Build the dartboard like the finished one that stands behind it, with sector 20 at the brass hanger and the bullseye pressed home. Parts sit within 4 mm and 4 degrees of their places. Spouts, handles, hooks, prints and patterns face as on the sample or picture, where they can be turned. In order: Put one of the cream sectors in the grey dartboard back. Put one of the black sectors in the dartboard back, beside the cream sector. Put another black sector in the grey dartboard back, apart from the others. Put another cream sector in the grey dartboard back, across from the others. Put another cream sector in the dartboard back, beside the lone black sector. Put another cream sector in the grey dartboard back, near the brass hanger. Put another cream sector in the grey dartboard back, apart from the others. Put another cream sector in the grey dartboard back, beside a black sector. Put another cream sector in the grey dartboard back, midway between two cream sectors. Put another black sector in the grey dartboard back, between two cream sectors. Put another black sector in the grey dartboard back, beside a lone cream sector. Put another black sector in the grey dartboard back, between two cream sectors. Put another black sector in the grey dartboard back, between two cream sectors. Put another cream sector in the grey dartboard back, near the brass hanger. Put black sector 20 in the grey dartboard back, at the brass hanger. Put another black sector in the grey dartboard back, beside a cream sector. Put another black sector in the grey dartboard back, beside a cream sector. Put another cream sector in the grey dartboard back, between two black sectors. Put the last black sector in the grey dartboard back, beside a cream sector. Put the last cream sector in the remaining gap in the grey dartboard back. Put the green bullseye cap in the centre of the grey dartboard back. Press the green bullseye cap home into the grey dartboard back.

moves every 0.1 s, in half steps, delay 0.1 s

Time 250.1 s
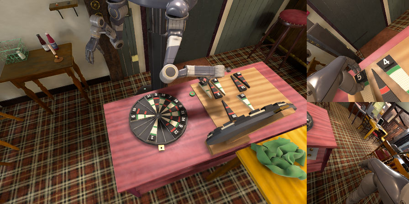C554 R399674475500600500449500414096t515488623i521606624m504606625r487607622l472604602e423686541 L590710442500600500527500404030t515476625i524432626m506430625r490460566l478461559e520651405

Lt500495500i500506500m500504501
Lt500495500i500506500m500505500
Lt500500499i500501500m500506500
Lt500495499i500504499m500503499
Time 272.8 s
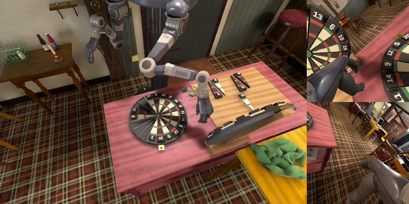C554 R399674475500600500449500414096t515488623i521606624m504606625r487607622l472604602e423686541 L568695363500600499482501598037t515479624i524428625m507427626r490460566l478461559e497649413

L575500574502494502500e554514478
L571500576502494500500e558512479
L570500578500496500500e562514481
L568500579500496500500e569514484
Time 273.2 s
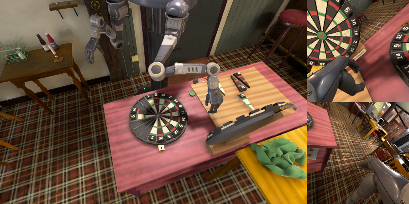C554 R399674475500600500449500414096t515488623i521606624m504606625r487607622l472604602e423686541 L585695379500600500478500598037t515479624i524428625m507427626r490460566l478461559e510652408

L566500581500496500500e571514488
L564502583500496500500e575514491
L562506583500494500500e578516497
L555514574e571516504
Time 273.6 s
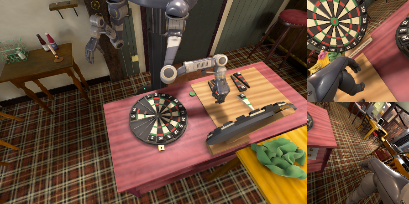C554 R399674475500600500449500414096t515488623i521606624m504606625r487607622l472604602e423686541 L600695397500600500475500597037t515479624i524428625m507427626r490460566l478461559e527655406

L546522565500496500500e561516509
L536526552
L527528541
L517524526500498500500
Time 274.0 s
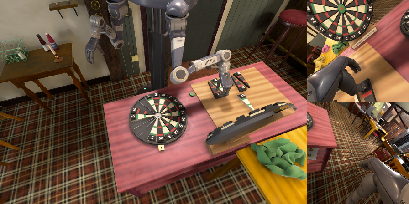C554 R399674475500600500449500414096t515488623i521606624m504606625r487607622l472604602e423686541 L610700410500600500473500596037t515479624i524428625m507427626r490460566l478461559e538659409

L510520517
L505510509
hold
L500500502
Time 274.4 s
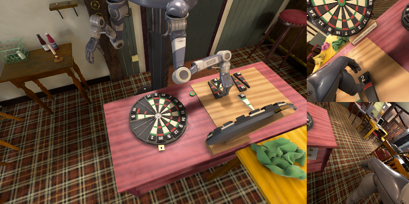C554 R399674475500600500449500414096t515488623i521606624m504606625r487607622l472604602e423686541 L612704413500600500472500596037t515479624i524428625m507427626r490460566l478461559e540660410

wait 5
L498498502
hold
hold
hold
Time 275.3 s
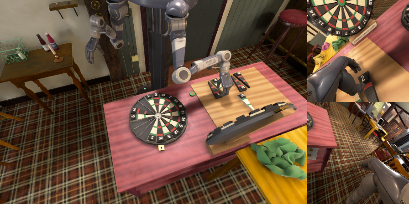C554 R399674475500600500449500414096t515488623i521606624m504606625r487607622l472604602e423686541 L611704413500600500472500596037t515479624i524428625m507427626r490460566l478461559e539661410

L498506504
L498514504
L498520502
L498520502e496502500
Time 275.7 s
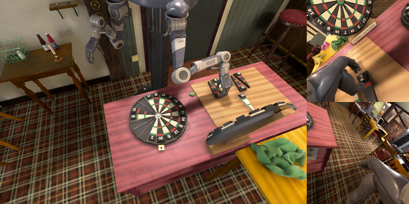C554 R399674475500600500449500414096t515488623i521606624m504606625r487607622l472604602e423686541 L611706413500600500472500596037t515479624i524428625m507427626r490460566l478461559e539661410

L500516502
L500512500
L500508502
hold
